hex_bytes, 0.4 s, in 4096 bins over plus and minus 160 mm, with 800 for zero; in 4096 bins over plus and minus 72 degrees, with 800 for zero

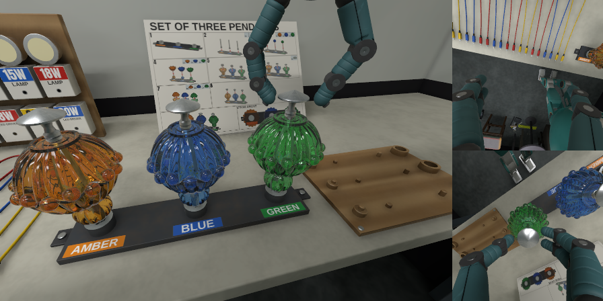R 82 60 226, 0 100 0, -96 0 27, 43, tips 0 -31 145, 12 29 146, -12 29 147. L -424 -50 13, 0 100 0, 93 0 37, 126, tips 0 75 145, 12 -74 147, -12 -74 147. Base. Head -18 32. Camera 242, 0 53 85, 100 0 0

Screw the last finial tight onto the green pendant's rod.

7E680180080D80128DA86800800800800800800800800800800800800800800800000800800800800800800800800800800800800800800
